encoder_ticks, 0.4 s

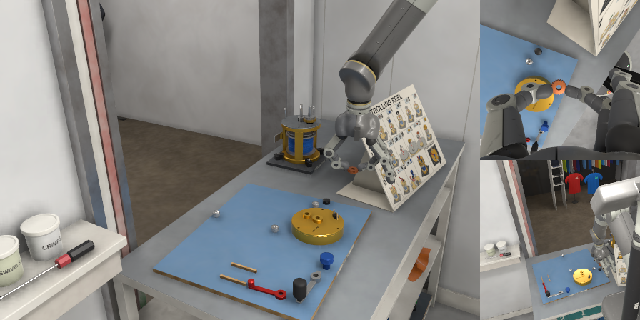R joints -33 26 -29 124 3 36 146, 500 28 959, 4 -10 -99, -94 -35 -1, 20, tips 0 -25 158, 30 97 176, 0 19 161, -30 96 176. Torso joints 818. Base. Camera 105 1147 1522, 52 -75 -41, -83 -55 -4
1672,2342,1716,3464,2085,2463,3711,20,0,-25,158,30,97,176,0,19,161,-30,96,176,818,0,0,2048

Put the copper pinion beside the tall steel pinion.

1691,2270,1663,3355,1966,2667,3608,5,0,-20,156,30,97,176,0,11,157,-30,95,176,818,0,0,2048
